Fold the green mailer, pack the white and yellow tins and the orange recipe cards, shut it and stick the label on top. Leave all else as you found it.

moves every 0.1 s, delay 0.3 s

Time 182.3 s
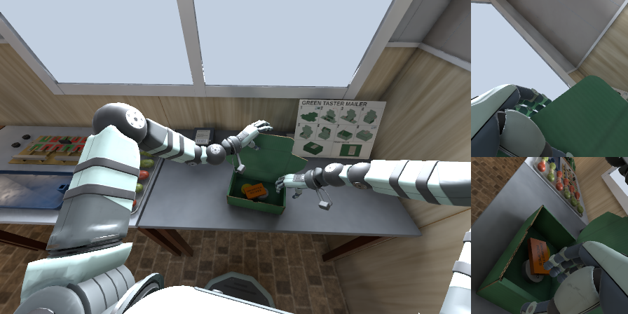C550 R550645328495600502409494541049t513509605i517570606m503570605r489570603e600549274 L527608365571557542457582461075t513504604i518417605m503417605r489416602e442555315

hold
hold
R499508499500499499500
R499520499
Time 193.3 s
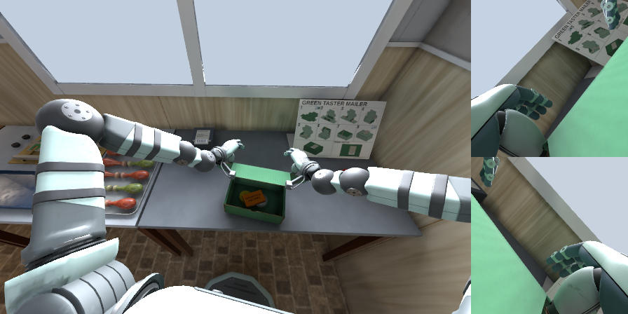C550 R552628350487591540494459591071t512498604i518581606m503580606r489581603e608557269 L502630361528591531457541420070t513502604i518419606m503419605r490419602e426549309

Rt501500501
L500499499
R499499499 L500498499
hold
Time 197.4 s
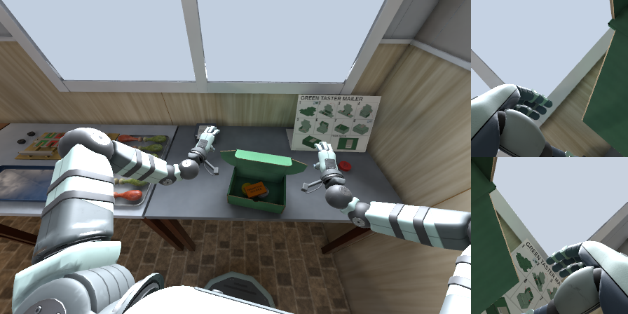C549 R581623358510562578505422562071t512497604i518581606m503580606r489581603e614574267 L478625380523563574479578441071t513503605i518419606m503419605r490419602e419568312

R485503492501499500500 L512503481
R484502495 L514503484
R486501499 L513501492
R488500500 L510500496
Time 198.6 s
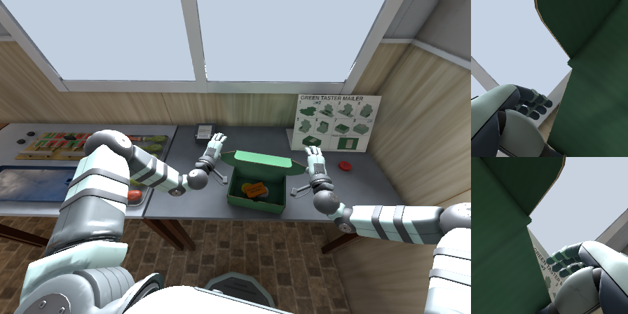C550 R570626354510562578504422562071t507497604i518581606m503580606r489581603e609578272 L487627371522563575479578441071t507503604i518419606m503419605r490419602e427572315

Rt511502501 Lt512499501
R498500499500500501500t510502501 Lt511499501
Rt509502501 Lt510499501
R499499500
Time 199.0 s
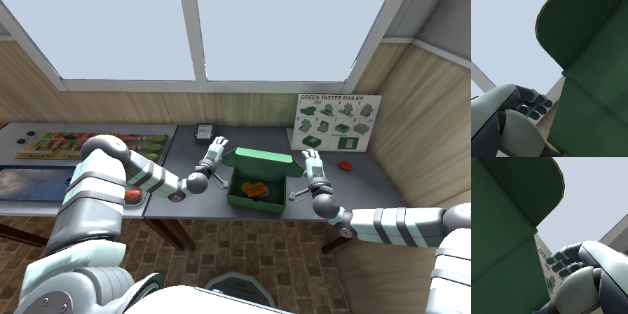C550 R567626350508565576503424565071t510497604i518581606m503580606r489581603e610577272 L488628367523565572477576439071t509502604i518419606m503419605r490419602e423575314

hold
hold
Rt504501500 Lt504498500
R497499499499499501500t503501500 L502499498499501500500
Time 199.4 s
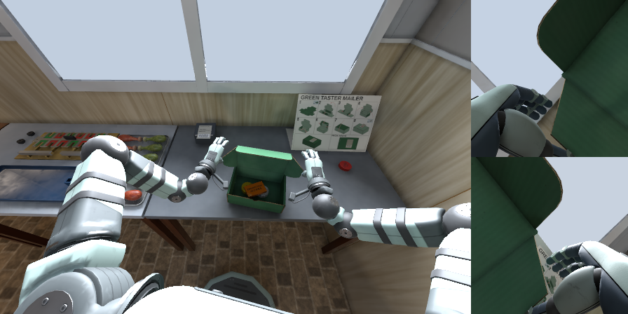C550 R567626351507565575503424565070t515498605i518581606m503580606r489581603e610577272 L488628366524565572477576439071t515502605i518419606m503419605r490419602e423575314

R494500497496498501500 L505500496495503501500t503499500
R490501496493496502500t502501500 L508501493492504501500t502499500
R485500497490494503500 L512500491489506502500
R483499498488493503500t502500500 L515499491487508502500t501500500
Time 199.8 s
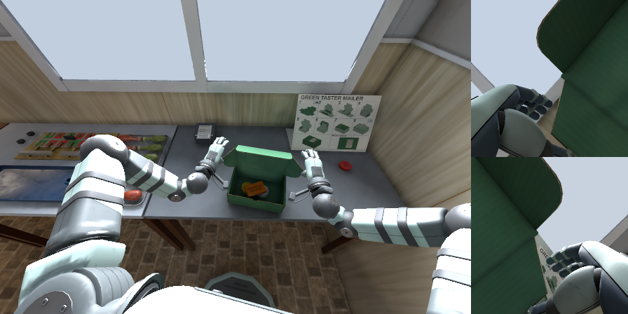C550 R566626350506567574503425567070t515498605i518581606m503580606r489581603e610576271 L489628366524566571476575438070t516502605i518419606m503419605r490419602e423574314

R483498500487493503500t501500500 L516498492487508502500
R482498501486493503500 L516499494487507503500t500500499
R483498502486493503500 L517499495486507503500
R484499502488493503500 L517499495487507503500i502500500
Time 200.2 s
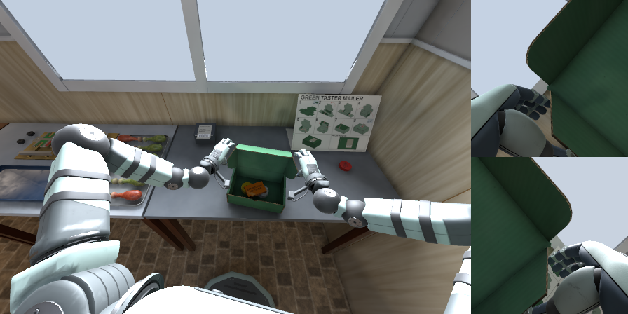C550 R559627350496579561498439579070t514498605i518581606m503580606r489581603e612566267 L496629362529579554466561429070t515502605i518419606m503419605r490419602e418562310

R486500500492495502500t501500499 Lt501500500i505500500
R487501499t500500499i509501500m502501499 L512501494t500501500i508500500
Ri510501501 Li509500501
Ri511501501m502500500 Li510500501
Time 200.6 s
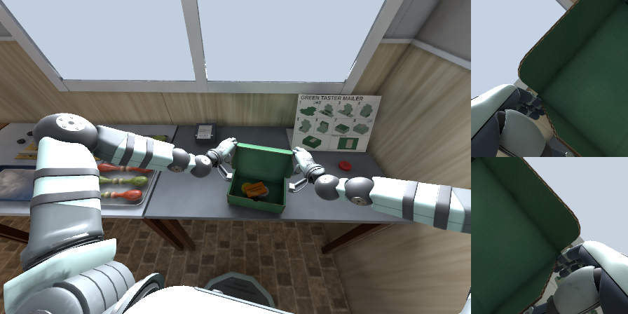C550 R556626351490587549496451587070t514498605i510580605m501580606r489581603e612561267 L499628363529587540461549422069t514502604i510420605m501420605r490419602e418557309

R490501499499497499500t500499500i512501501m502501500r500501499 L510501495499503502500t500501500i511500501r500499500e507502504
R496499501500504499500t500494501i514504501m502504501r500505499 L504500498499496501500t500505500i513496501m501496500r500496500
R500499501500509499500t500494500i514505500m502504500 L500499500500491501500t500506500i514495501m501495501r500495500
R497503495t501494500i512505500 L501503495501495501500t500506499i512494500m501496500
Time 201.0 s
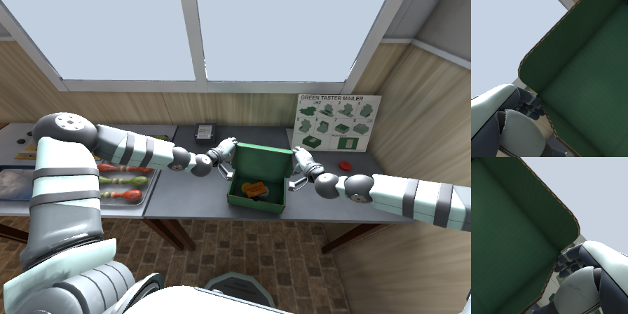C550 R556626351489587548498451587070t513498604i510581605m502581605r489581603e611560267 L499628363529587540463549421069t513502604i510420604m501420605r490419602e418556309

R493508489i509504499e498505504 L502508488t501504499i511496499m501498500
R490512486i507503499e499509504 L503513483
R489515487499497499500t502498499i505500500 L505515484
R489516491499493500500t500505501i500494502m500499500 L507514488499507501500t500499501i508505502
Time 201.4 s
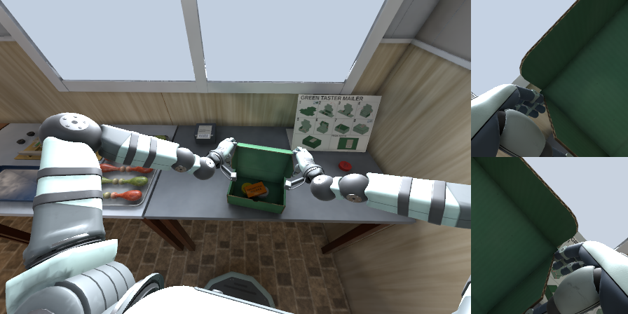C550 R557627350493587549507451587081t512492604i520587605m504585605r489586602e610560269 L497629362526586543472549418080t512507604i518414605m503415605r490414602e420557310

R489515495499489500500t499502501i501494502m499500500 L509513492499512500500t500498501i508507503
R490514496499487500500i503490504 L509512492500514500500i509510504
R490514496499486501500i505488504 L510512491500514500500i510514505
R489513496499486500500i508486505m501500500 L511511491500514500500i510516505
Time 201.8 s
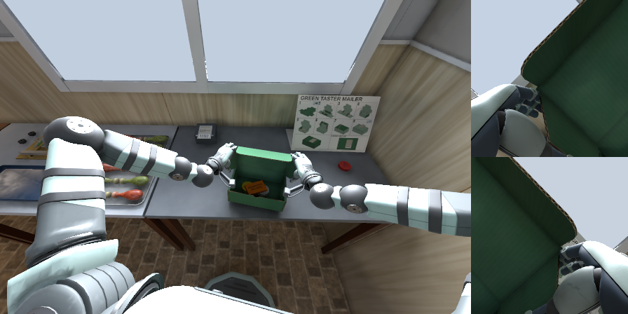C549 R556629347490585552506449586081t513493604i514594602m504585605r489586602e612563270 L497632359529585544471551419081t513509604i517405602m503415605r490414602e420559312

R489510497500486500500i509486505 L512509492500515501500i510514504
R488510497500486500500i510488504 L513510492500515501500i510512503
R492506498500488500500 L508507494501513501500i508507501
R497503496501489500500i502501500 L502504493501512500500t499497501i505503500
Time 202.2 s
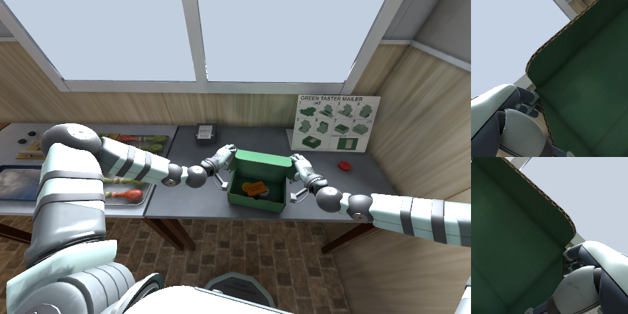C549 R554631346479583552496446584080t512493604i511586604m502585605r489586602e614566266 L498633358540582541463555425080t513507604i516414605m503415605r490414602e416563311

R498502495502490501500i499506499 L502503492501511499500t498496501i504501499
R499502496502490502500i498507498 L502503494502510498500t499496501i502498499
R499503498502490502500 L502503496502510498500t500499500i500495498
R499503498502491502500 L501502497501510497500i499493497
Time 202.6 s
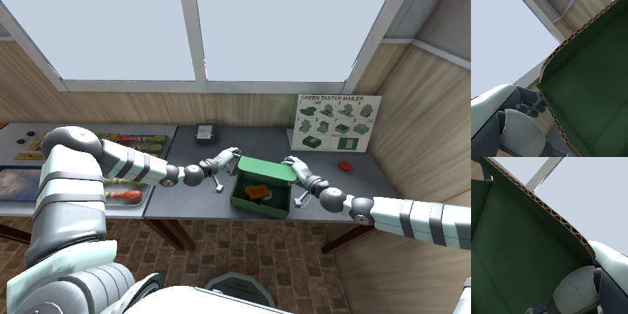C550 R550633344467581549481444581077t512493604i520580607m503585605r489586602e615568264 L501635354550581532451557434075t513507604i525424608m503415605r490414602e415565309

R500503497502491502500i499502500 L501502496501510497500t500501500i498492497
R500504496503491502500 L501501496502510497500i498493496
R500504496503491502500 L500500497502510497500i498493497
R500504496502491503500i500499500 L500500497501510497500i496496499
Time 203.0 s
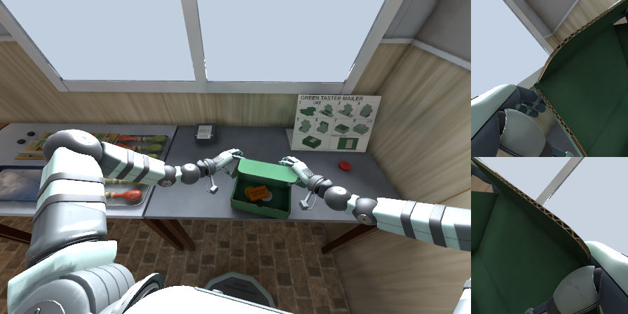C550 R549633343457578545471441575080t512493604i518585605m503585605r489586602e616569263 L502635352558578525444560442076t513506604i524420606m503415605r490414602e414567309

R500505497502490503500 L500500497501509497500i496499501
R501505497503490503500 L500501497501509497500i496501502
R501505496503491503500 L500501497501509496500
R501505497502491503500 L500501497501510496500i499503501
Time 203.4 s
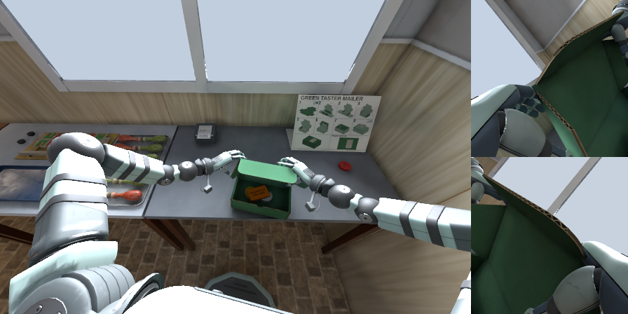C550 R548633342448575541463437568079t512493604i517585605m503585605r489586602e615571264 L502635351564574518440564452080t512507604i519413604m503415605r490414602e414569310

R501505497502491503500 L500500498501510497500i500503501
R501506496502491503500 L500500497501509497500i500503501
R501506496502491503500 L500500497501508497500
R501506497
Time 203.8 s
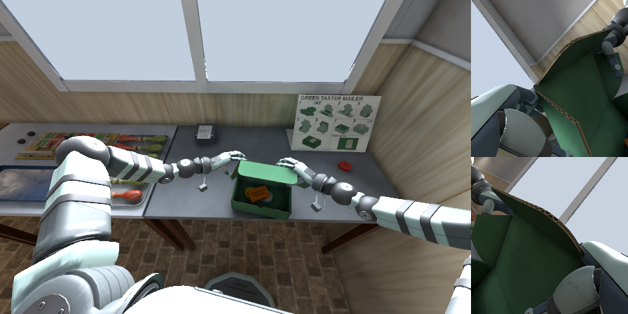C550 R547632342441572536457434561080t512493604i517585605m503585605r489586602e615573265 L502636350570571510437567461079t512506604i517414605m503415605r490414602e415572310

Ri501500500
R502506498500500501500
Li501501500
hold
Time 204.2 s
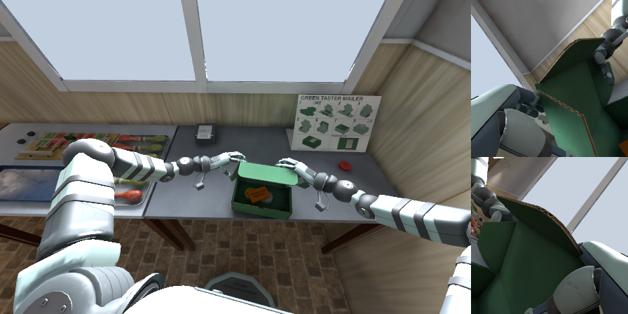C550 R547632341436570532453432556080t512493604i517586605m503585605r489586602e614575266 L502636349573569504436569467079t512506604i517415606m503415605r490414602e416575311

Ri500499501 Li501500499
L500500499i501497499m500501500r500501500
L490497505t500496500i501496499m500504500r500505500
Ri500498501 L475492514t500493502i500499500m500503501
L468489511501499503500t501479502i500508501m500506500r500503500
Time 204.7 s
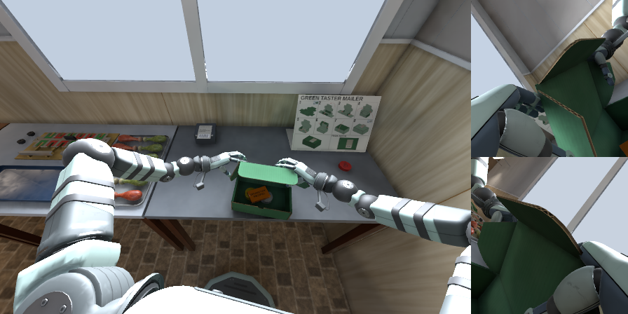C550 R547632341436570532453431555080t512493604i518586605m503585605r489586602e614575266 L502636350573569504436569467078t512506604i517417606m503415605r490414602e416575311

Ri500497501 L467490500502498508500t502465499i499519503m500510500
R504499498 L473493485503496512500t500505499i500497499m500501500
R506488498 L481495471503495515500t499515498i500494498m500497500e480463478
R513473497i500499500e509486486 L487498462503496517500t499509498i501502498m500507500r500512500e484464477
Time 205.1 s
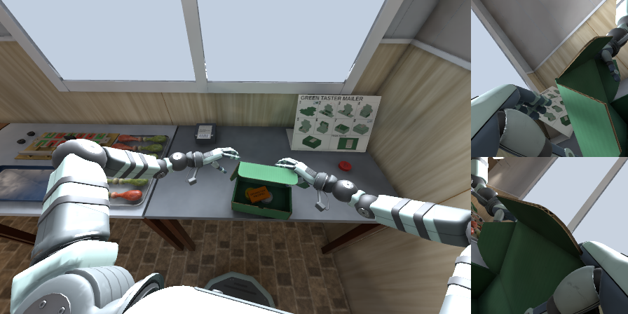C550 R547632341436570532453431555080t512493604i518586605m503585605r489586602e614575266 L492633353570571505434567467061t513494607i517421607m503420605r490419602e410569307

R520460496501500500500e512480477 L490500458503496518500t500500498i500506499m500506500r500509500
R529462494501499498500 L499505456502497516500t500500499i500503499m500502500r500503500
R536472493501497496500i500503499 L511511455501499514500t500507499i500495499m500494500r500494500
R543488494501495494500 L522517458500501511500t500509500i500493500m500492500r500492500
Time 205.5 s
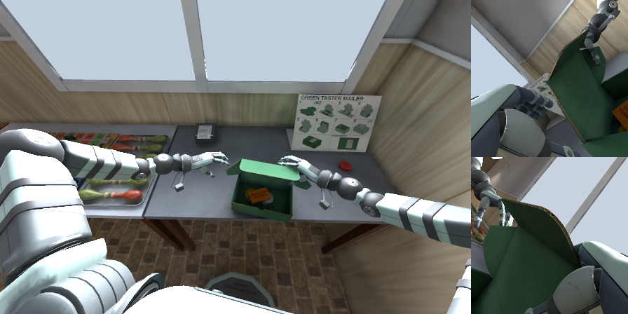C550 R549627340436570531453432556079t512493604i518584606m503585605r489586602e616571262 L484632343554583512424555465063t513497606i517421606m503422605r490421602e403557299

R546505493500494492500 L529520463498502508500t500506500i500495500
R547513492500493491500 L533521465497503506500
R546514491501493491500 L534521465498503505500
R531510492501495493500 L533522466498503504500
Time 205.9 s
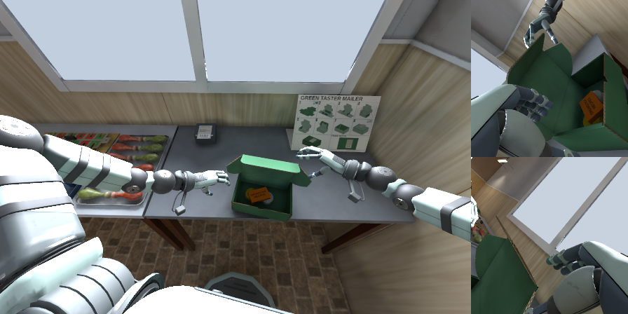C549 R565615338439573530447434553078t512493604i517581607m503585605r489586602e621564254 L487637325535592515415538464065t513499605i518422605m503422606r490422602e406549299

R512503496 L533524468498503504500
L531529475499502503500
R498499499 L531535484499501502500
L530539492
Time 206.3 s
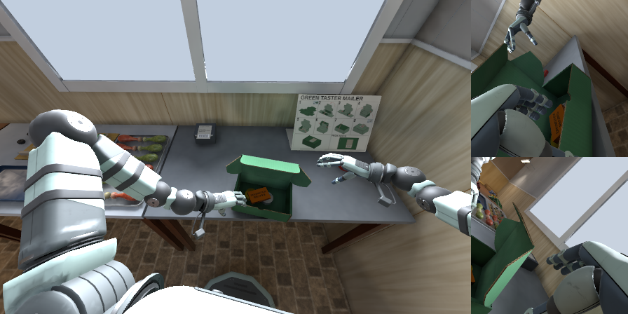C550 R583621335446580525434441547078t512493604i517582606m503585605r489586602e621566251 L501647310528596510410529467070t512502605i518419606m503419605r490419602e421556310

L529541496
L519529498
L507511499
hold
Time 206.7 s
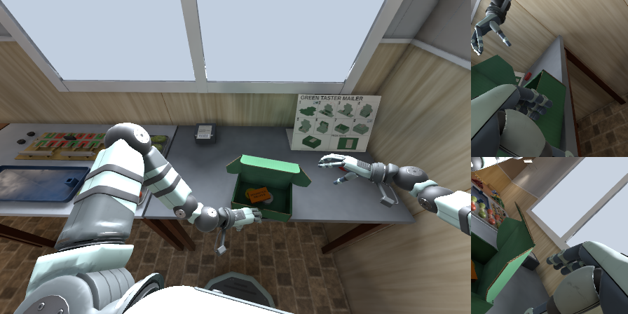C550 R583621335446581525434441547078t512493604i517582606m503585605r489586602e621566251 L515662302524597508409525468070t512502605i518419605m503419605r490419602e440571318

hold
L498500499
hold
L501499502500501500500
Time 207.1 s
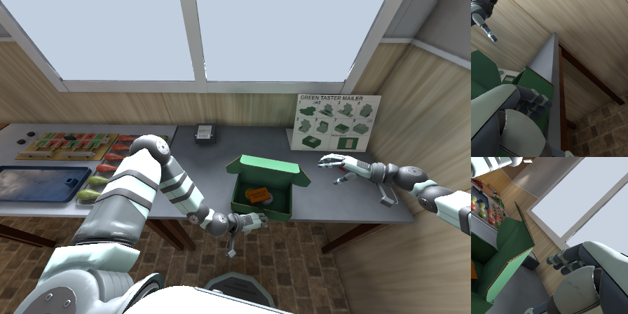C550 R583621335446580525434441547078t512493604i517582606m503585605r489586602e621565251 L520669302524597508409526468070t512502605i518419605m503419605r490419602e446579319

L507497508500502500500
L510497516500503500500
L506498522
L500499528
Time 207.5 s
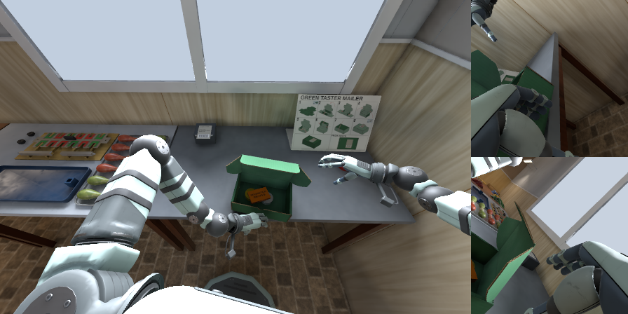C550 R583621335446580525434441547078t512493604i517582606m503585605r489586602e621566251 L520669302524597508409526469070t512502605i518419605m503419605r490419602e446579319

L497499529r499499500e494494500
L496499527e493496500
L495498521r498499500
L491493512
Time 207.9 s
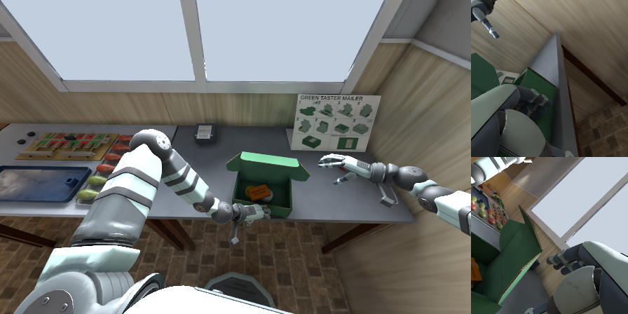C550 R583621335446580525434441547078t512493604i517582606m503585605r489586602e621566251 L523669311524597507408526471070t512502605i518419605m503419605r491419602e448574319

L482479501
L473466495
L467460495
L465459501501500499500r501500500
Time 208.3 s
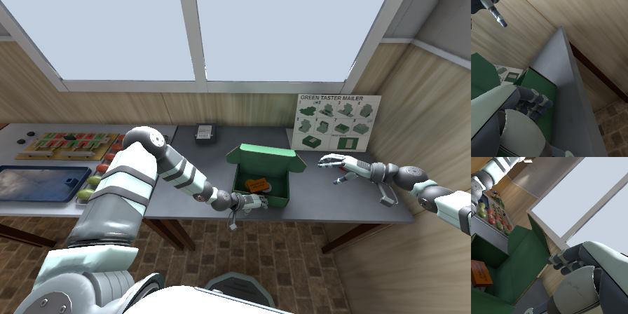C550 R583621335446581525434441547078t512493604i517582606m503585605r489586602e621565251 L521667320524597507408525471070t512502605i518419605m503419605r490419602e445571319

L463463510502500496500
L460468518502500494500
L458473524502501493500
L458476528502501493500
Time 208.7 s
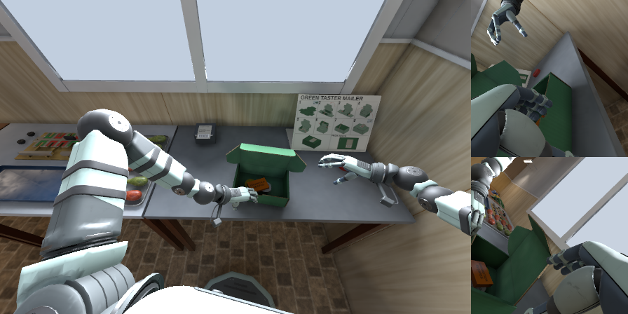C550 R583621335446580525434441547078t512493604i517582606m503585605r489586602e621566251 L506649321526596509408527471070t512502605i518419605m503419605r489419602e425553311

L458478529502500492500
L461478531502501492500
L468481537501504491500
L477483544500507491500
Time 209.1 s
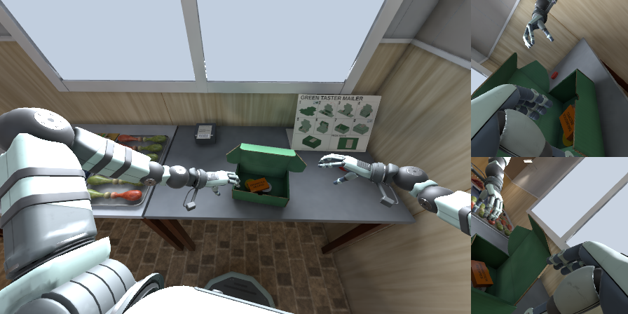C550 R583621335446581525434441547078t512493604i517582606m503585605r489586602e621566251 L491638330535593511411537473070t512502605i518419605m503419605r490419602e411550303

L489488549498511492500e507531518
L498492546497512493500e512539522
L499496527498507495500
L499498507500502498500
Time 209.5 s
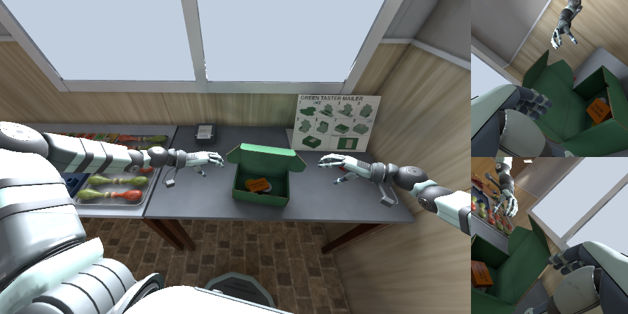C550 R584621335446581525434441547078t512493604i517582606m503585605r489586602e621566252 L477630347548587510416549478070t512502605i518419605m503419605r490419602e403554299

hold
hold
hold
hold
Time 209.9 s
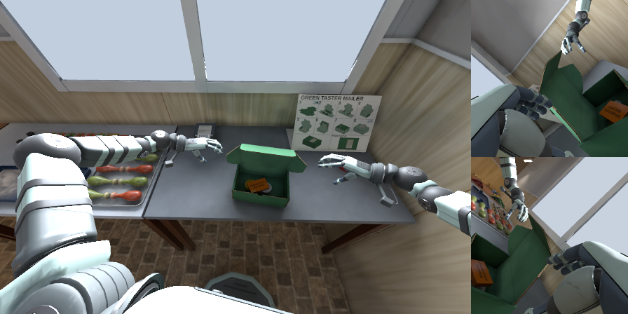C550 R583621334446581525434441547078t512493604i517582606m503585605r489586602e621565250 L477628359555584501417554486070t512502605i518419605m503419605r490419602e406565303

hold
L500500500
hold
hold
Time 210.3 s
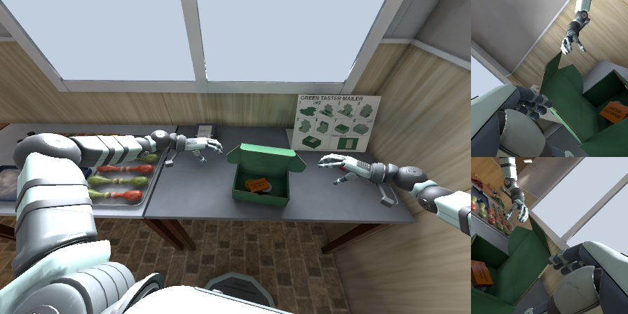C550 R583621335446581525434441547078t512493604i517582606m503585605r489586602e621566251 L477628359555584502417554486070t512502605i518419605m503419605r490419602e406565304

hold
hold
B503496502
B511488506
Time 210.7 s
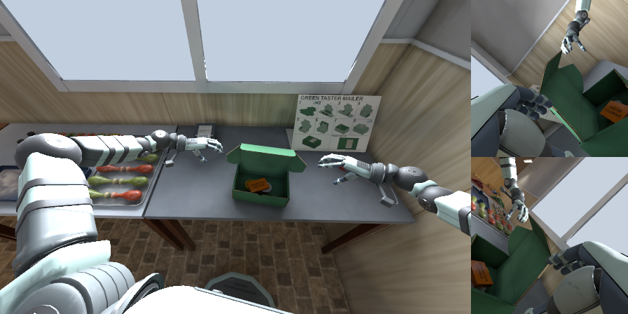C550 R583621335446581525434441547078t512493604i517582606m503585605r489586602e621566251 L477628360555584502417554486070t512502605i518419605m503419605r490419602e406565304

B519481510
B519480510
B512488506
hold
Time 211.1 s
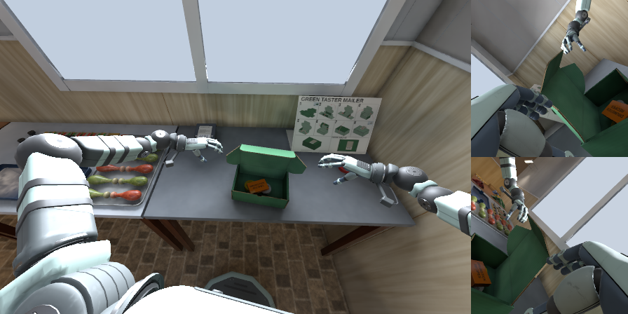C549 R584620335447581525434442547078t512493604i517582606m503585605r489586602e622566251 L478628360555583502417555486070t512502605i518419605m503419605r490419602e407565305

hold
L491497494
hold
hold
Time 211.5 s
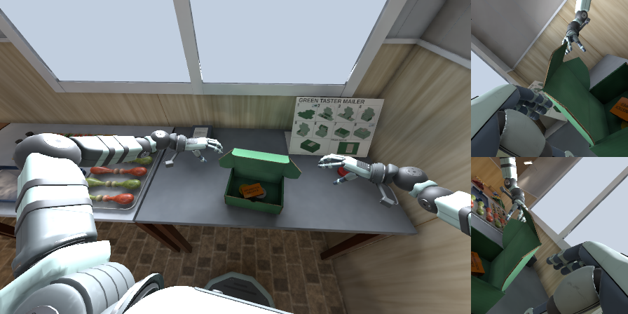C550 R582622334446580525434441547078t512493604i517582606m503585605r489586602e619565249 L476628358554584502417554486070t512502605i518419605m503419605r490419602e404565302

hold
hold
hold
hold
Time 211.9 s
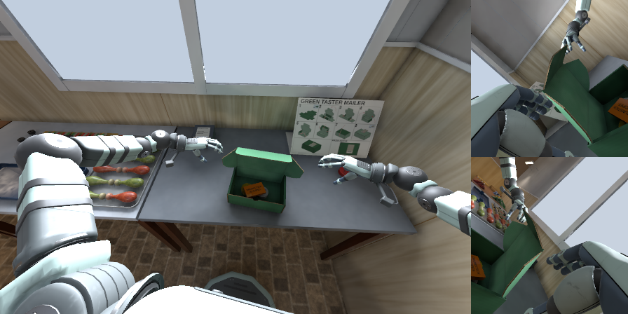C550 R583621335446581525434441547078t512493604i517582606m503585605r489586602e621566251 L477628360555584502417554486070t512502605i518419605m503419605r490419602e406565304

R489500512497502495500t500501500i500505499m500499500r500498500 L505497507500497504500
R480503528495505489500t500505500i500502499m500496500r500496500 L512496517499493509500
R476503535494506487500i500500499 L515495521498492511500
R476503533494506487500t500503500i500497500 L516496520498492511500
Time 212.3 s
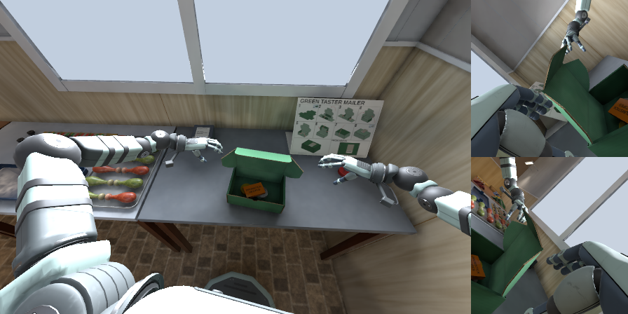C550 R583621335447581525434442547078t512493604i517582606m503585605r489586602e622566251 L477628360554584502417554486070t512502605i518419605m503419605r490419602e406565304

R473503528495506488500t500503500i500499500 L520497515499493511500
R468504523495505490500t500499500i500498500 L526498509499494510500
R462506514497503494500t500499500i500499500 L532501498500496506500
R462506505t500499500 L532504490500498502500
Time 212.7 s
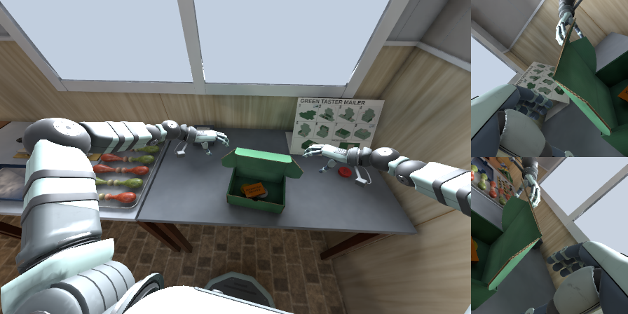C550 R573623349465591521429460558071t513498604i517582606m503581605r489582602e613557263 L484626368540592505412539475070t512502605i518419605m503419605r490419602e414558307

R475504500500501499500 L521503490
hold
R499499498
hold
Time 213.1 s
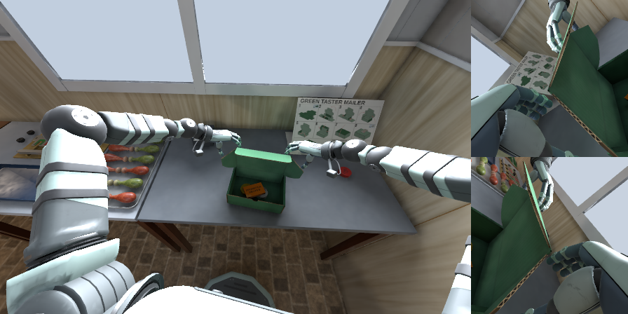C550 R557626355473595518429468562071t513497604i517581606m503581605r489582602e602553273 L497628368532595506410532470070t512502605i518419605m503419605r490419602e425553310

hold
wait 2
R501499499
L500499498
R500499498
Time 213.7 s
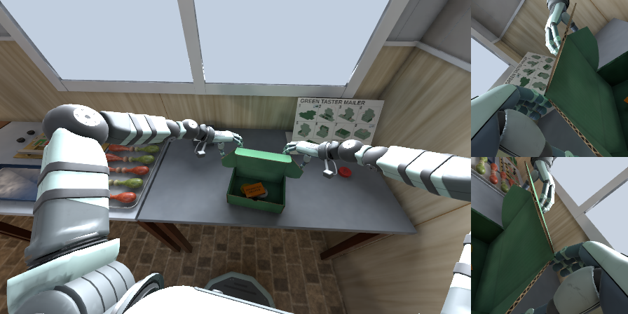C550 R557626355473595518429468563071t513497604i517581606m503581605r489582602e602552273 L497628368532594506410532470070t512502605i518419605m503419605r490419602e425553310

hold
hold
R494500497501496499500 L504499494501504501500
R490501494501494499500 L508499490502507502500
R491501494500499500500 L507499491501502501500
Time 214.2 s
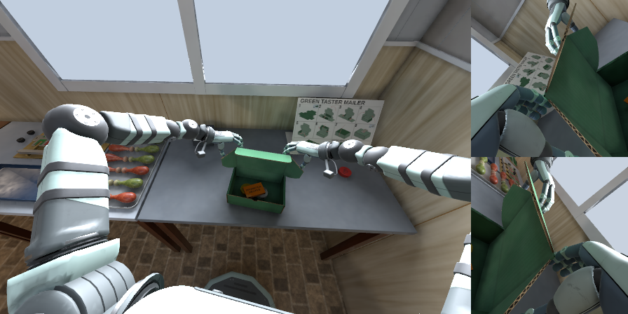C550 R557626355473595518429468562071t513497604i517581606m503581605r489582602e602552273 L497628368532594506410532470070t512502605i518419605m503419605r490419602e425553310

R494500494500505501500 L504500493499495499500
R496499495500508502500 L502500494498492498500
R495499495499509503500 L502499494498491498500
R494500496499508503500 L503499494498492498500
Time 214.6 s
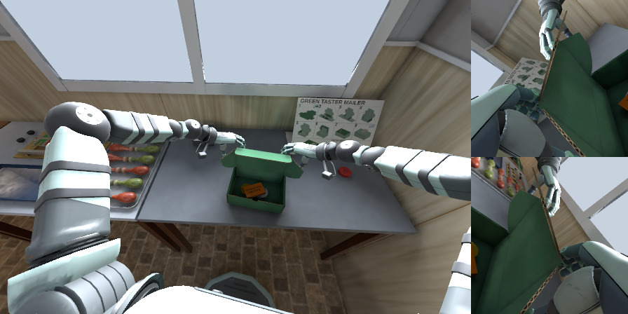C550 R554627353473595517426468559071t513497604i517581606m503581605r489582602e601552274 L499628365531595506408531475070t512502605i518419605m503419605r490419602e426551310

R494500496499508502500t501501500 L504500494499493498500
R494500497500507502500 L505500494499493498500
R493499497500506502500 L506499495499493498500
R492499498500505501500t502503501e500502501 L506499495499495499500t502498500
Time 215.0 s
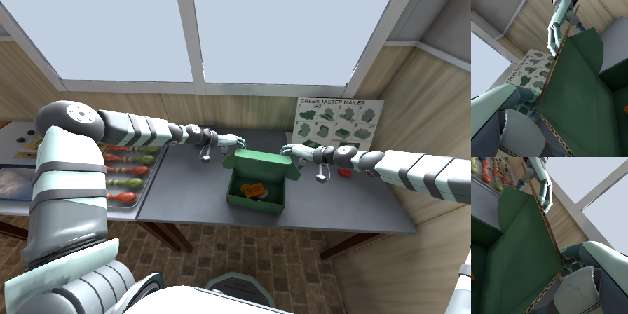C550 R552627352472594520435466568072t512497604i517581606m503581605r489582602e603551272 L500628363533594507413533463071t512503604i518419605m503419605r490419602e424550309

R492499499500504501500t503503501 L507500495499496499500
R493500499500503501500t503504501 L506500496500497499500
R493500499500502500500 L506500496500498500500t503496501
R494500499t504505501 L505499497500499500500
